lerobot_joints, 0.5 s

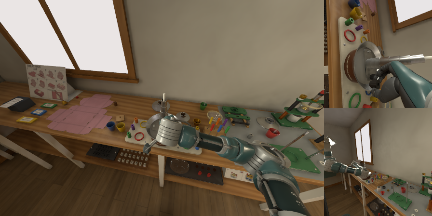R joints 65 20 -76 123 25 -102 35, 475 46 153, 33 -38 -86, 76 65 0, 20, tips 15 28 124, 24 63 125, 6 63 126, -10 43 56, -22 42 51. Torso joints 677. Base. Camera 136 18 607, 73 18 -66, 23 -97 0
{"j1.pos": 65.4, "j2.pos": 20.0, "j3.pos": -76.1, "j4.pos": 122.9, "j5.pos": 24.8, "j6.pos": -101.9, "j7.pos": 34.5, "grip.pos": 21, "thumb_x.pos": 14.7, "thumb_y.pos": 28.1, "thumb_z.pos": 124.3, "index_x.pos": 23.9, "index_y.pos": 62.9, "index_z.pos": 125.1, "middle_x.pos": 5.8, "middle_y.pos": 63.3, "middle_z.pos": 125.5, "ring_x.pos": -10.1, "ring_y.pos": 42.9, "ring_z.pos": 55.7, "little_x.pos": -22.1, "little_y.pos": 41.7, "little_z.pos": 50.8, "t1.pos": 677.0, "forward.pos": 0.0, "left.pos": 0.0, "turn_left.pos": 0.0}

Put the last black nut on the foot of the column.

{"j1.pos": 69.4, "j2.pos": 9.7, "j3.pos": -77.4, "j4.pos": 106.2, "j5.pos": 30.1, "j6.pos": -84.2, "j7.pos": 21.1, "grip.pos": 5, "thumb_x.pos": 15.5, "thumb_y.pos": 42.1, "thumb_z.pos": 120.3, "index_x.pos": 23.2, "index_y.pos": 57.6, "index_z.pos": 123.5, "middle_x.pos": 5.8, "middle_y.pos": 56.2, "middle_z.pos": 123.5, "ring_x.pos": -10.2, "ring_y.pos": 43.4, "ring_z.pos": 55.5, "little_x.pos": -21.5, "little_y.pos": 41.8, "little_z.pos": 51.3, "t1.pos": 676.6, "forward.pos": 0.0, "left.pos": 0.0, "turn_left.pos": 0.0}
